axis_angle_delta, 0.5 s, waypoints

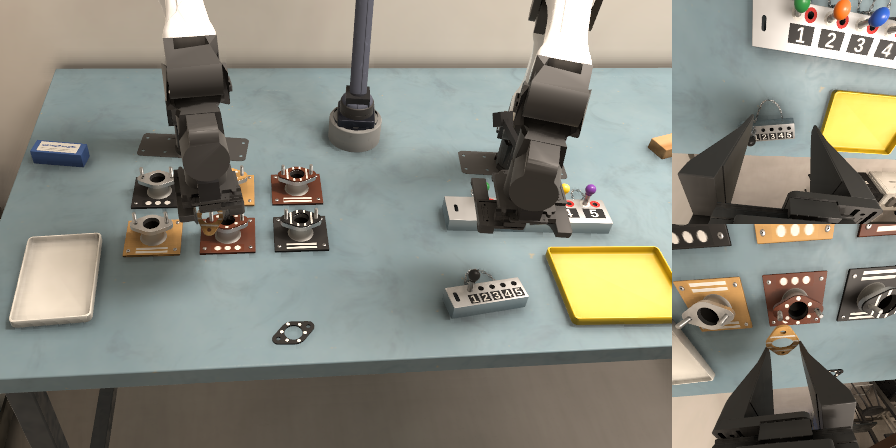R 327 -225 80, 13 6 -99, -26 97 2, 38. L 331 218 112, -4 2 -100, 2 100 2, 75. Camera 1092 -63 793, -73 3 -68, -2 100 6

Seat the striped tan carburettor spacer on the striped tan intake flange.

right position: -1.0 -3.4 0.3; rotation: -0.22 -0.03 -0.98 32.1; gripper: 2.8
left rotation: -0.05 0.00 1.00 0.1
